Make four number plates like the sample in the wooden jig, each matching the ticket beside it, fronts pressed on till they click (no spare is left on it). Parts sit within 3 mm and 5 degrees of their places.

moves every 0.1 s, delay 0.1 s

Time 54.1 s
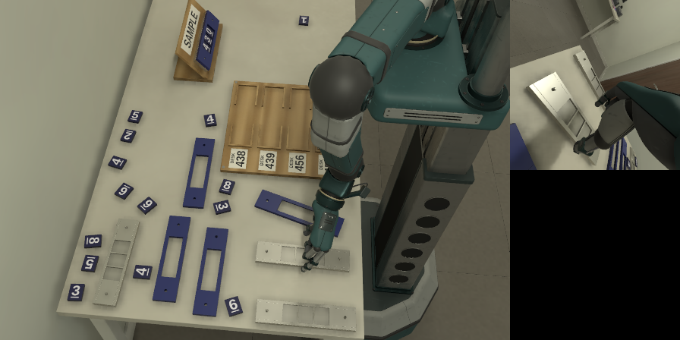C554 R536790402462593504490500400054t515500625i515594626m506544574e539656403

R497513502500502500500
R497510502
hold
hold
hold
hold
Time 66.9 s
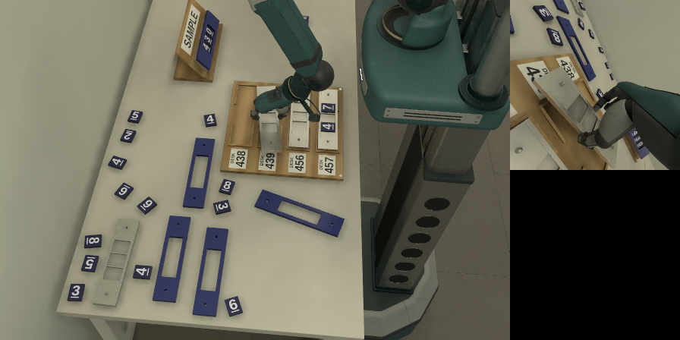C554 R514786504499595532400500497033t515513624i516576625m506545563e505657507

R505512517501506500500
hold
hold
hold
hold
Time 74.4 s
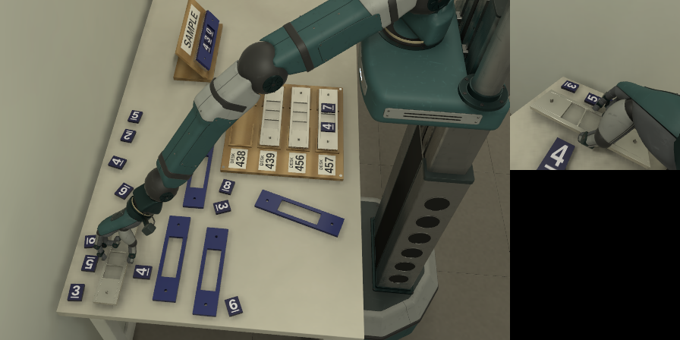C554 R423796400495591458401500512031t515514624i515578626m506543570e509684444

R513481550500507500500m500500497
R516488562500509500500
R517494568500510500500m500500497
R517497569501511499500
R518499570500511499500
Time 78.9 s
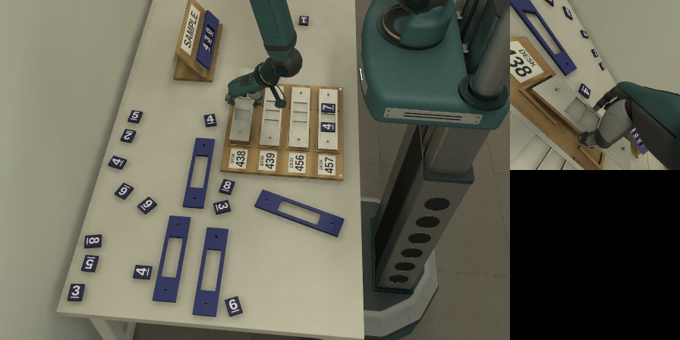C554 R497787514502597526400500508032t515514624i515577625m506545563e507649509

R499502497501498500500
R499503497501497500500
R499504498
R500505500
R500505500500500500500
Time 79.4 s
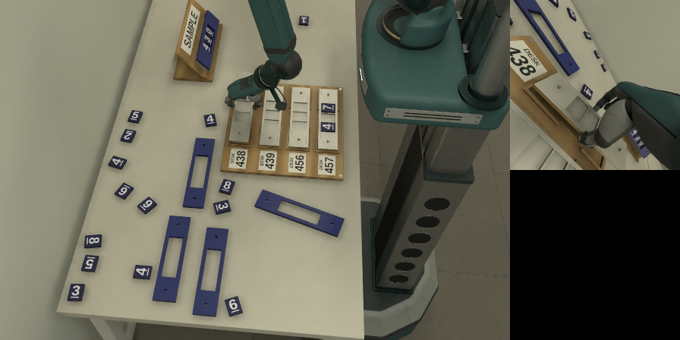C554 R496788513501596527400500505032t516514624i515577625m506545563e506651509

R500506501
R500509501
R501512501
R501512501
R500509501t499517497
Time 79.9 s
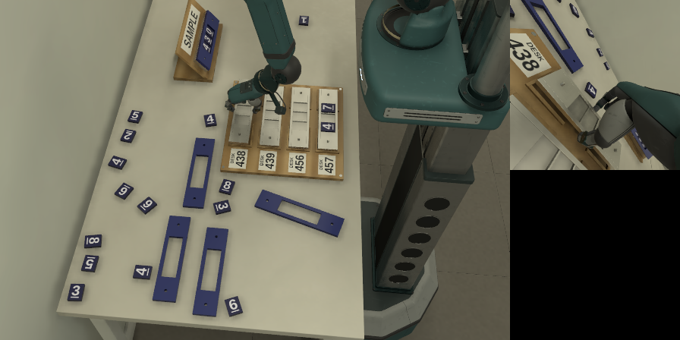C554 R496792513501596527400500505032t516514624i515577625m506545563e506655509

hold
hold
R500502501502498500500
R500502501503496500500
hold
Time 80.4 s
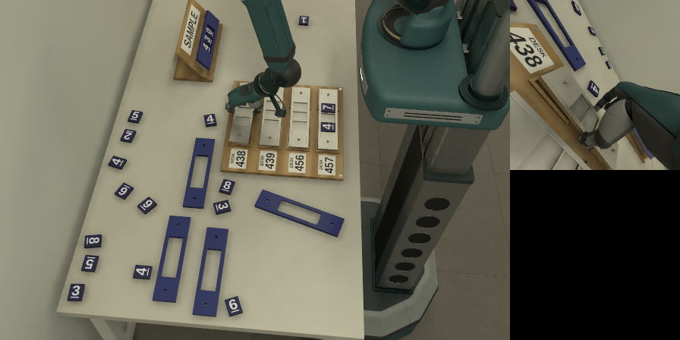C554 R496795514501596528400500505032t516513624i515577625m506545563e506658509

R500502500501499500500
hold
hold
R500501500501498499500
R501501500502497499500
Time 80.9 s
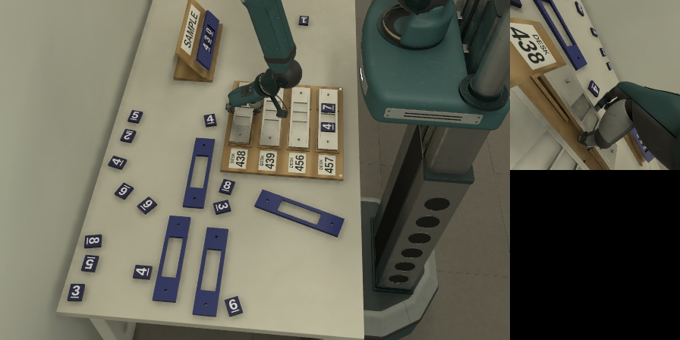C554 R496795514500595531400499502032t516514624i514577625m506545563e506658509

R501502499502497500500
R500500499
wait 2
Rt499509499i501492499
R500499500500500500500t499500500i500500501
R500498500t500498500i500502500
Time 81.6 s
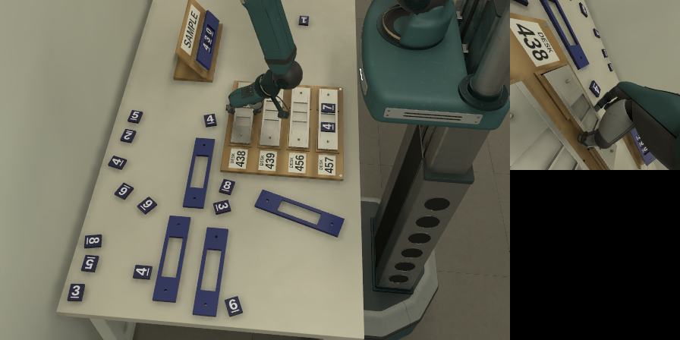C554 R497796514500594533400500499032t516514624i514577625m506545563e506659509

R499497499t500496500i500504500
R496489498499500500500t500492500i500508499m500499503
R490481495498500500500m500500506
R473481487495501502500t500497500i501505500m500499507
R456486479491502503500m500500506
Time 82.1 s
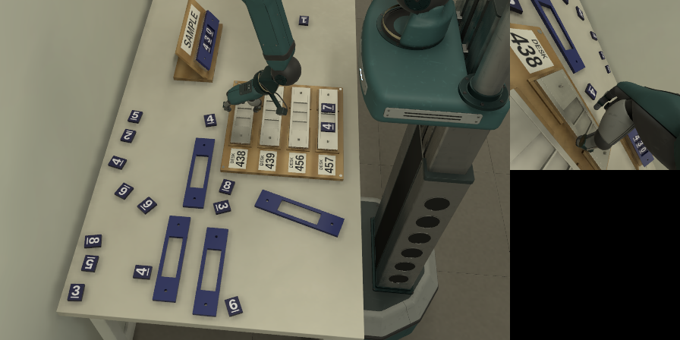C554 R494791513499595532400499499043t516506624i514585625m506544566e506654508

R446491475489503502500m500500505
R443494473489504502500t499501500
R442496472488505503500m500500502
R442497471488506502500m500500501
R442499471488506502500
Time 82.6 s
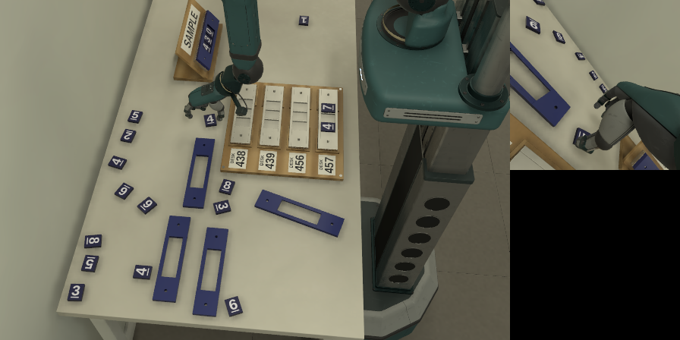C554 R467786500496599513400495506044t515507624i515587625m506544573e502647494

R442500471489507502500
R442501472489507502500
R442501472489508501500
R444503473489508501500
R447505474489508501500
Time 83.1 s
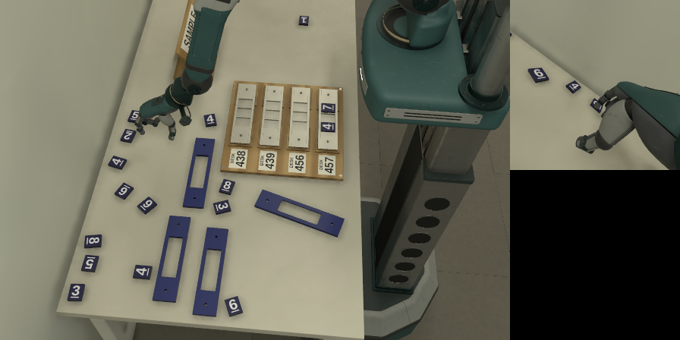C554 R436787484495600492402496520044t515507624i515587625m506544574e500654483

R454509478491508501500
R462511482492506501500
R474513488495505501500
R486513494497503501500
R495509498
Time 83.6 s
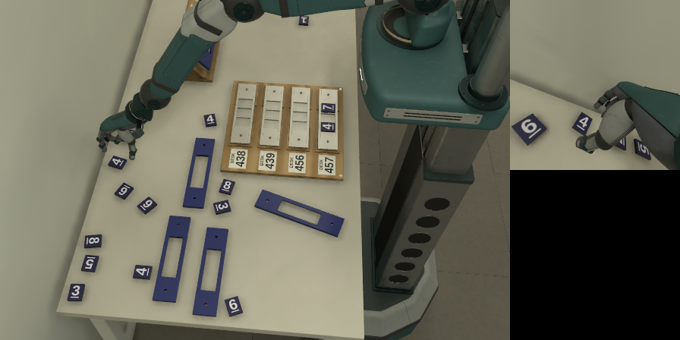C554 R413791473493597478405501532044t515507624i515587625m506544574e500672477

R499504500
hold
hold
R500508501t500506500i500493500
R500514501t500512500i500487500
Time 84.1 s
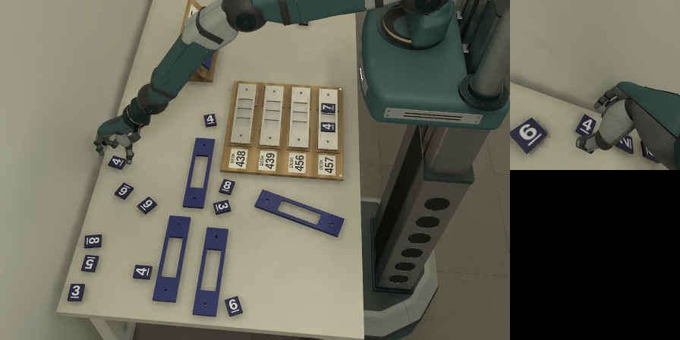C554 R412794472492597477406500533044t515507624i515587625m506544574e501676477

R500514500t500512500i500487500
R500509500t500510500i500489500
R500505500t500508500i500495500
Rt500501500i500496500
Rt500499500i500498500
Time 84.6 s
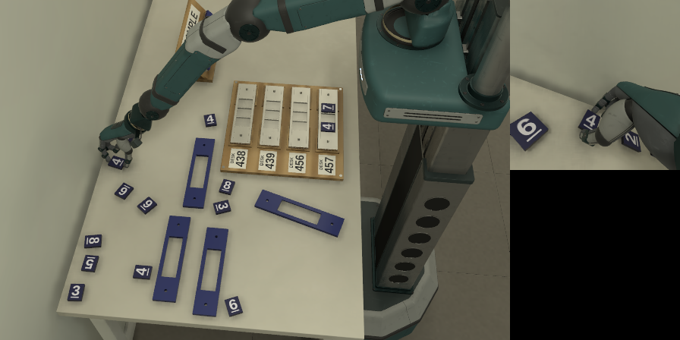C554 R412799472492597477406500533024t515519624i515572625m506544574e502683477

Rt500502499i500494499m500500499
R501501500502498500500t501505499i501493499m500500497
R500501498510487498500t501508499i501492499
R499501497518475496500t500507499m500500497
R499501496522470497500m500500497
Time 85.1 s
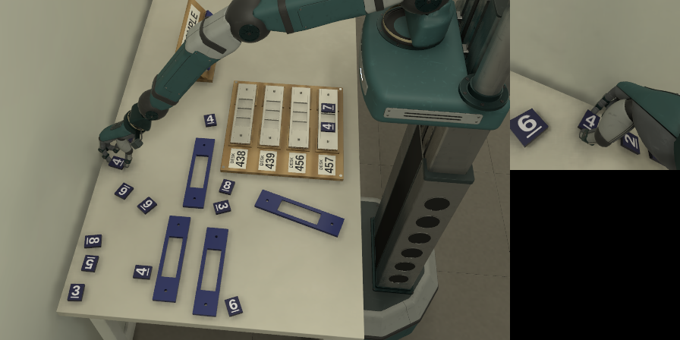C554 R411799472495598482403499525023t516519624i515570625m507544571e502683477

R500501496522469500500i501494499m500500497
R502501495523469502500m500500497
R503502495523468505500t499507499i500493498m500500497
R503503495525469509500m500500497
R504503496524471511500i501493499m500500497
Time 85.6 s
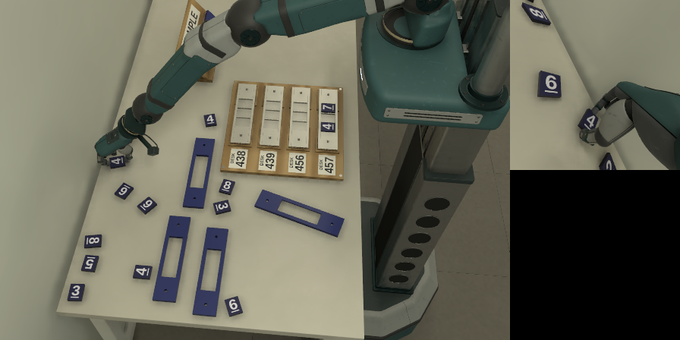C554 R411799472492597522405499469022t515519624i515570625m507544567e502683474

R503503498516482507500
R501500499506493503500
R501492499
R503482500t501506500i501494499m500501500
R512475504499502500500t501503500i500496499m500501501
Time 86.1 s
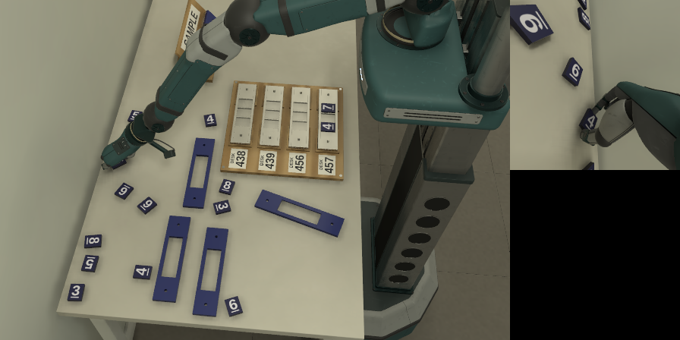C554 R412798471473588539418500443022t514520624i515570626m507544564e502680472

R523474508498503499500m500500502
R535479512498504498500m500500503
R546486515497506498500t500505499
R555493518496508498500i501495499m500500501
R561497521496508498500t501507499i501494499
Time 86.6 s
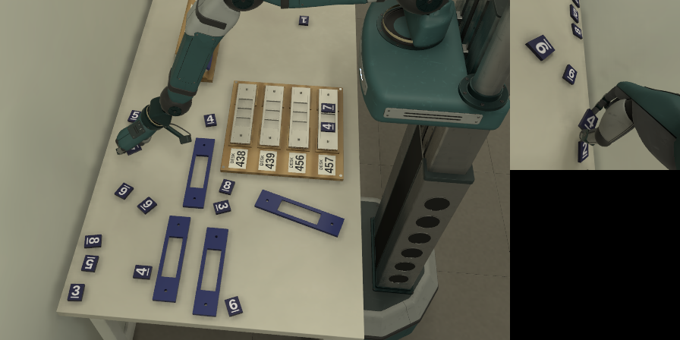C554 R426787475476590538414499448023t515519624i515570625m507544567e499658474

R563499522496509498500t501507499i501493499m500500499
R564499522496510497500t501508499i501492499m500500498
R565500522496510497500
R565501522496511498500m500500498
R564501522496512498500
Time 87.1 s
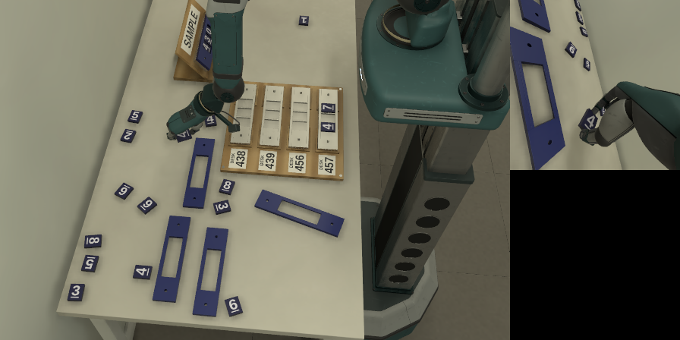C554 R460786486485593534407499463023t515519624i516570626m507544565e500648481

R564500523496513498500
R564501523496514498500
R565502522496515498500
R563503522496516499500
R559506521497516499500
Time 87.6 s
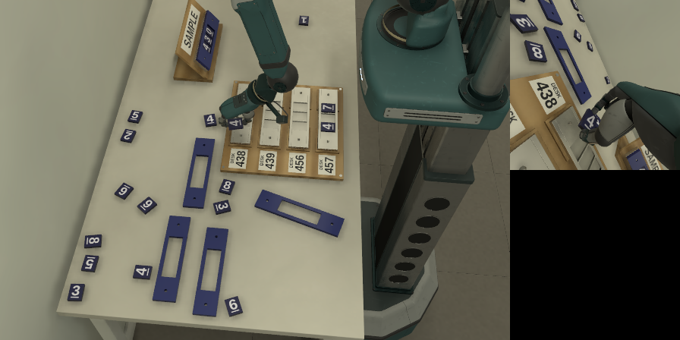C554 R495786496495596528401499486023t515519624i516570626m507544564e502649494

R547511517498513499500
R532514512499510499500
R516509506t500507499i500494498
R505503503500502500500t501504500i500496499m500500501
Rm500500502
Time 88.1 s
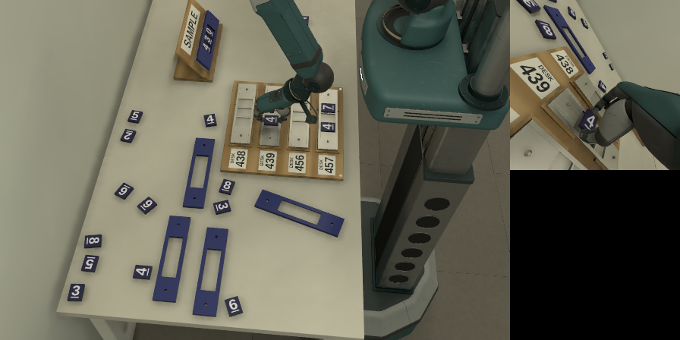C554 R516791503502597524400500507023t515519624i515570626m507544564e505660507

Rm500500503
Rt500505499
R499502500
R498505500501499500500
R498506500
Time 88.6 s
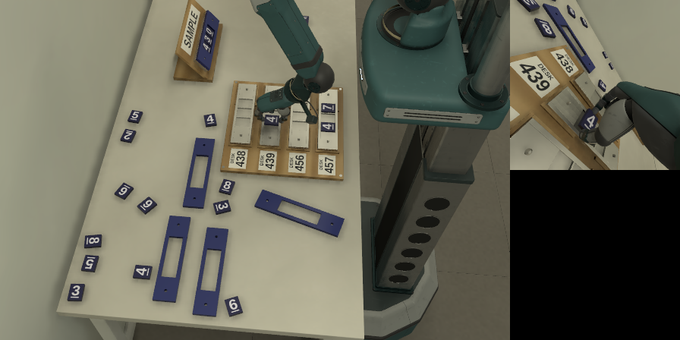C554 R516791503502597524400500508023t516519624i515570625m507544567e506661508

R499505500
R500503500
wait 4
R500500499
hold
R501500499
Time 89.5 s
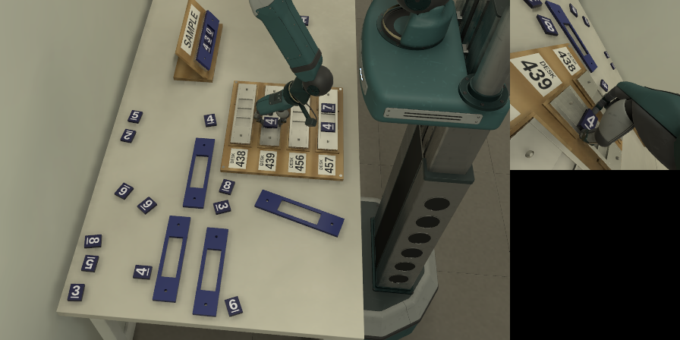C554 R515793503501597525400500507023t515519624i515570625m507544567e505663507

R501500500500500500500
R500500500
hold
Rt499502500i500498500
R500499500t500501500i500500501
R500498500t500498500i500502500
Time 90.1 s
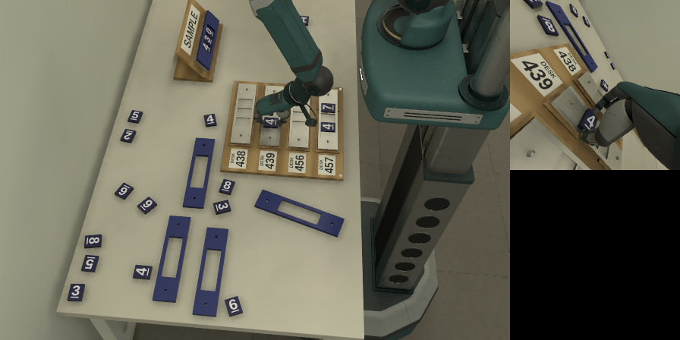C554 R516793503501597525400500506024t515519624i515571626m507544567e505663507

R500498500t500496500i500504500
R499494497500499500500t500489500i500512499m500500502
R497487493499498500500t500488500i500515499m500499504
R491484482497496500500t500492500i500511500m500499505
R484487466496492500500i500505500m500500504
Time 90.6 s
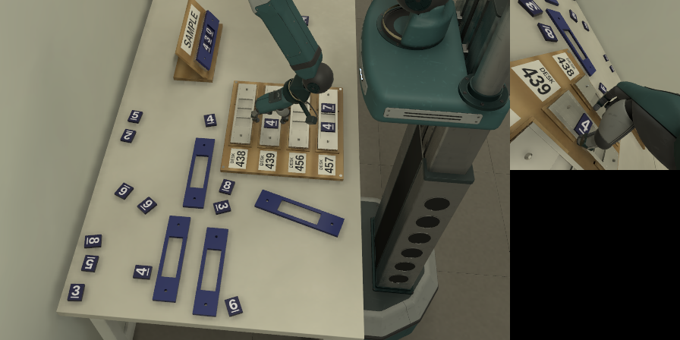C554 R515790502501597524400500505038t515510624i515582625m507544569e505660506

R478493453494489501500m500500503
R474496446493488501500
R473498443493488500500
R472499442493489499500
R472500440492491498500
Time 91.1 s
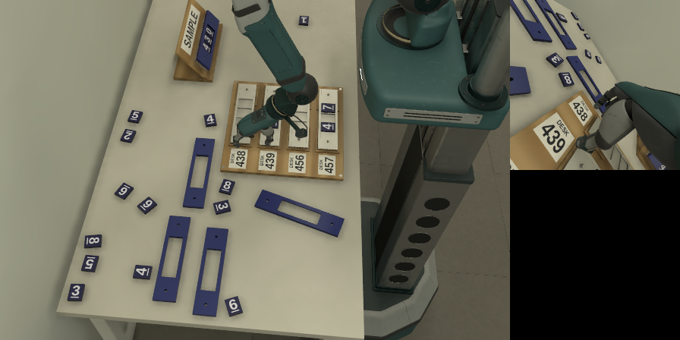C554 R502786475497599513401499484044t515506624i515587625m507543574e500652480

R472501440492493498500
R472504441493494498500
R473507442493495498500
R478512450494496498500
R485517465496498499500
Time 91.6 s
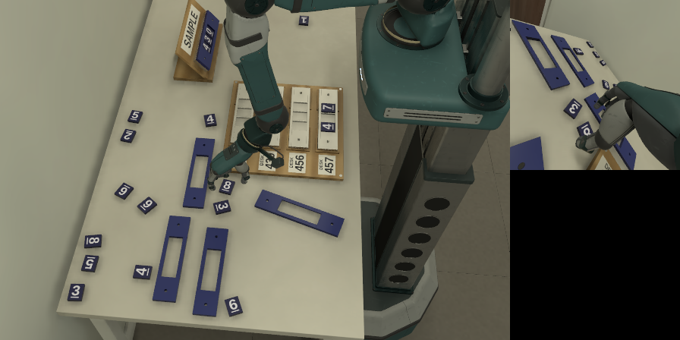C554 R487789444500600500404500473044t515507624i515587625m507543574e503648454

R492515480
R497507492499500500500
hold
hold
hold
R500508500t500512500i500488500
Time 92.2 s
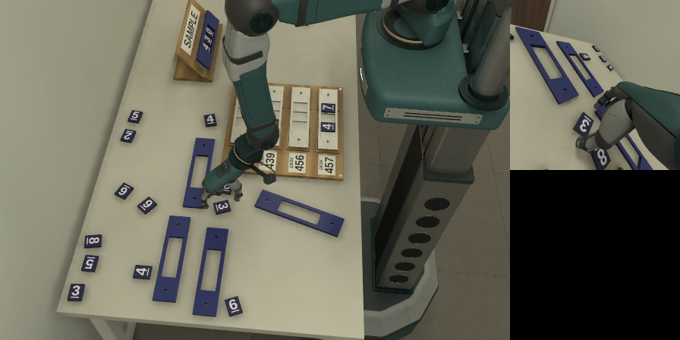C554 R484793437501600497404500471044t515507624i515587625m507543574e504653448

R500515501
R501514501t500511500i500489500
R500509500t500509500i500494500
Ri500494500
R500501500t501500500
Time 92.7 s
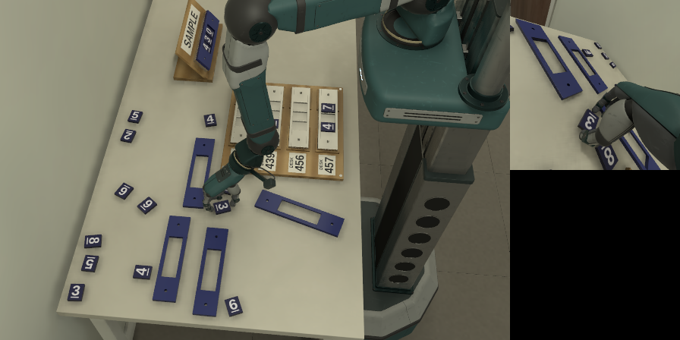C554 R484799437501600497404500472025t515519624i515574626m507543574e504658448

Rt501503499i501491498m500500497
hold
R501501500501498500500t500507499i501491499m500500497
R501501499507489503500t500508499m500500497
R501501498513479506500m500500497
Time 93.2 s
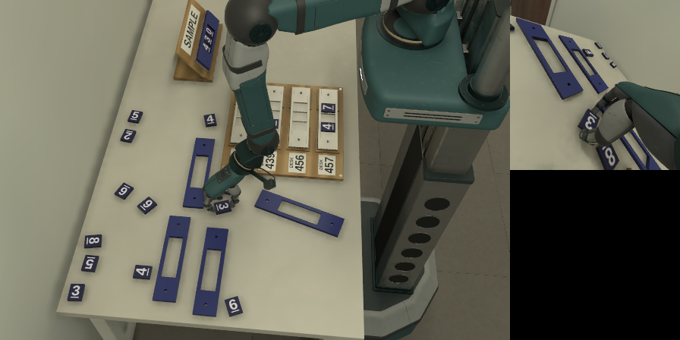C554 R484799437501600498404500471023t515519624i515570625m507543571e504658448

R502501497516475508500t500507499m500500497
R503502497516474509500
R504503497516474512500m500500497
R504503498516474515500
R505504499516474518500
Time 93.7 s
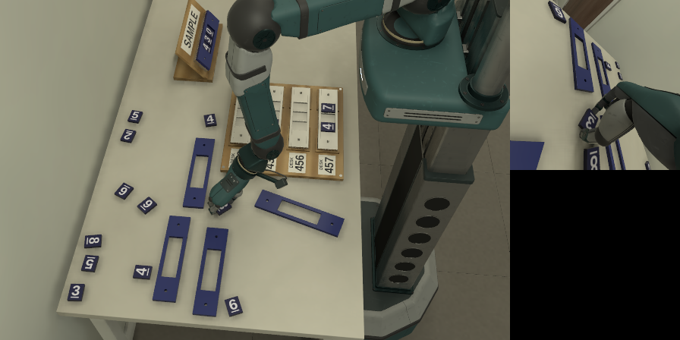C554 R484799437480596521426499433022t515520624i515570626m507543567e505660444

R505504499516475520500i501492498m500501498
R504503499510484514500
R502500499
R500489500500500500500
R500477503498504497500
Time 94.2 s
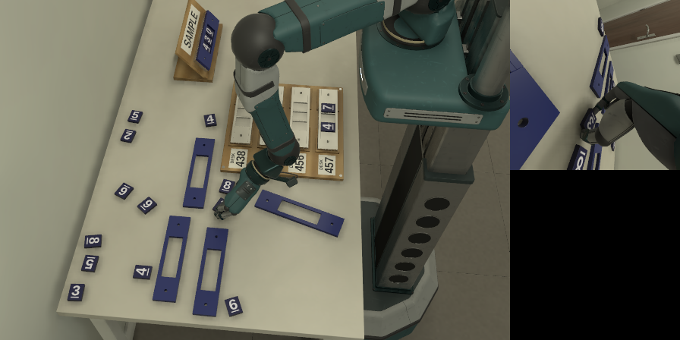C554 R485799437450582528451500413023t515520624i515570625m507544564e506667442

R501470512492514490500
R503470521487525482500
R504477527484532479500
R505484529484536478500
R505490530485538478500
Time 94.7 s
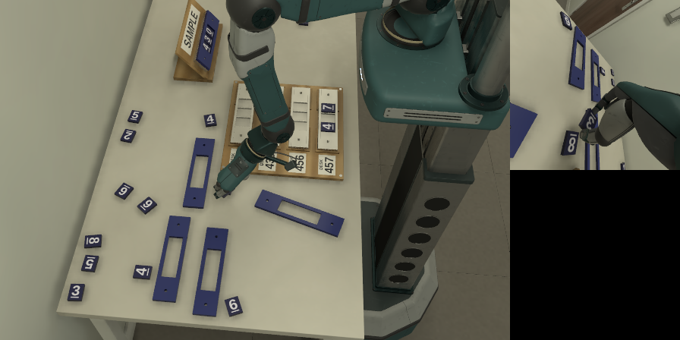C554 R487787442473593526430500428023t515520624i515570625m507544564e504648449

R505492531486539480500
R506495531487540481500
R507497531488540482500
R507498532489541483500
R508499532490542483500
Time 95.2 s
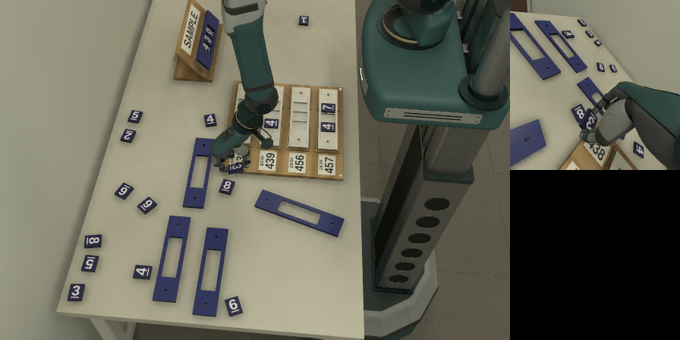C554 R493783458524597496403523496023t515520624i515570625m507544564e503637464

R510500532492542484500
R510500532493542484500
R511501531494543485500
R512501531495543485500
R513501530497543485500
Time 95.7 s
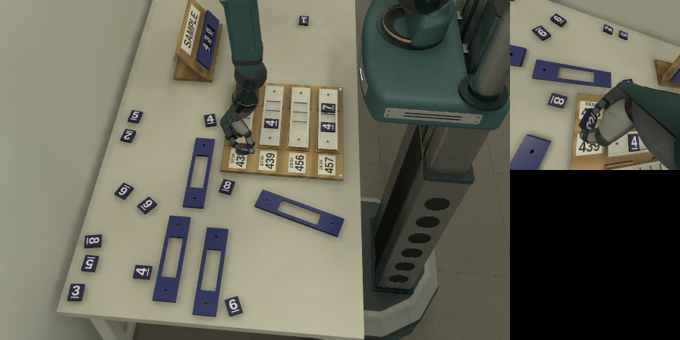C554 R498782472532585458437553558023t515520624i515570625m507544564e503635480

R513501529498542485500
R513501528499542484500
R514501526500543484500
R514501524502543483500
R514502523503542482500
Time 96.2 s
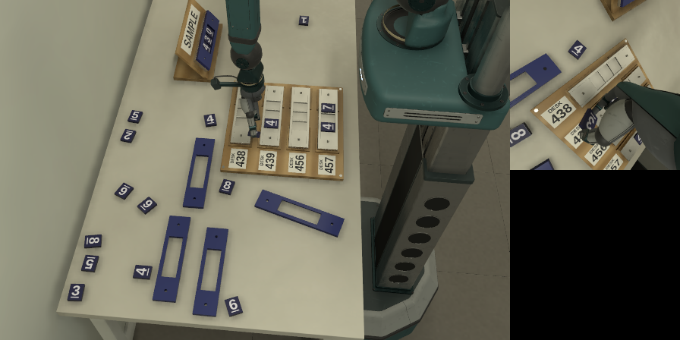C554 R504782486514577437504563578023t515520624i515570625m507544564e506635496

R513502523505541481500
R512503523506541480500
R512503522508540479500
R512504522509539478500
R511507523510537477500
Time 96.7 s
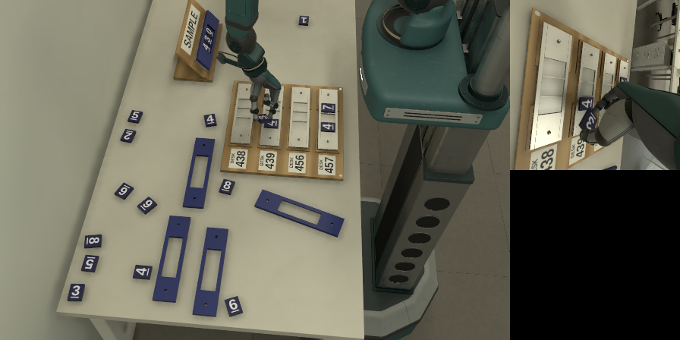C554 R512783501491582444581539544023t515520624i515570625m507544564e509640509

R511510522510534477500
R508514517509527481500
R505516512507518487500
R503511505503509493500
R501504501
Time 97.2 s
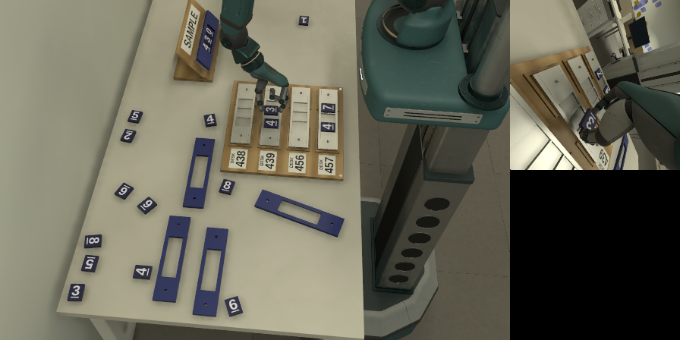C554 R517789512496592462600504497023t515520624i515570625m507544564e511654518

hold
hold
hold
hold
R500502501
R501505502499500500500
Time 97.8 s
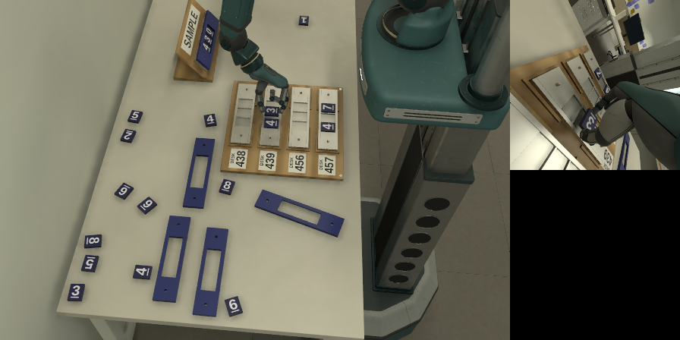C554 R517791513497593464600500493023t515520624i515570625m507544564e511655518

R501506502
R500505501
R500503499
hold
R500500500
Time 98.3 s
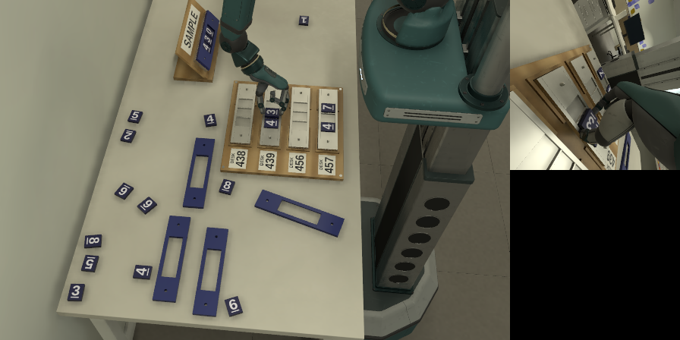C554 R517793513498593463600500493023t515520624i515570625m507544564e511658519

hold
Rt500505499i501495499
Rt500502500i500498500
R500499500t500499500i500501500
Rt500497500i500503500
R500497500500499501500t500495500i500505500
R498487498499497502500t500486500i500517500m500499505
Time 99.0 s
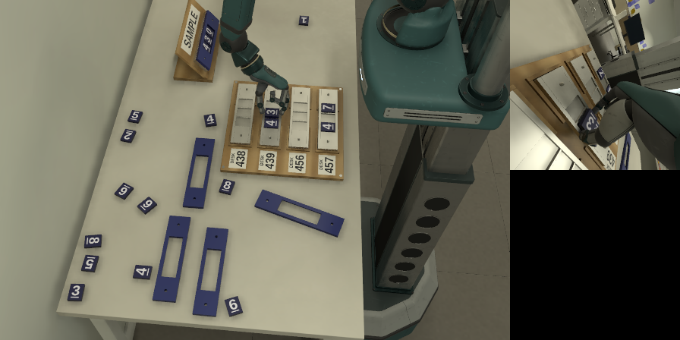C554 R517793513497593463600500493026t515517624i515572625m507544564e511658519

R495478494497492505500t500490500i500514500m500499507
R485478487494481513500m500499507
R476483480491470519500m499500506
R472488476490464521500
R470492475490461522500
